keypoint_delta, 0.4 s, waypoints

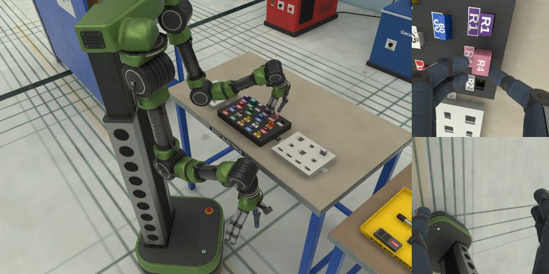R 60 1003 650, -19 89 -42, -64 -43 -63, 126, tips 0 -75 146, 12 74 147, -12 74 147. L 263 1004 1292, -12 99 -9, 79 15 60, 24, tips 0 19 142, 12 -22 146, -12 -23 146. Base. Camera 1080, -5 66 75, 100 7 0

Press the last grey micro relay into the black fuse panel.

R501501500i500500500m500500500 L581486372514500510502502501t500507503i500498501m500498501
